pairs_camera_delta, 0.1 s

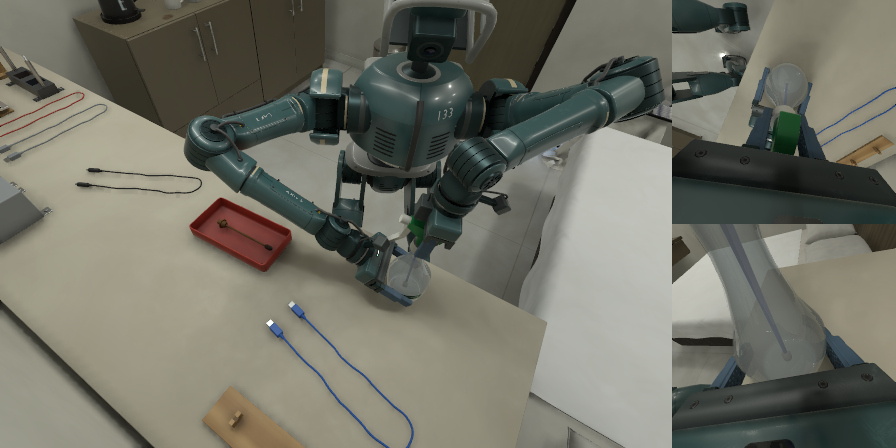R 164 129 764, 82 53 21, -32 73 -60, 91. L 165 37 655, -17 59 79, -23 76 -61, 33. Base. Camera 704, 3 -63 -77

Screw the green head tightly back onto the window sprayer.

R: position x=+1 y=+1 z=+0 rotation rx=+0.0 ry=-0.2 rz=+0.1 grip=-6 | L: position x=-3 y=+0 z=+2 rotation rx=-1.9 ry=+4.5 rz=-3.7 grip=-33 | base forward=+0 left=+0 turn_left=+0.0
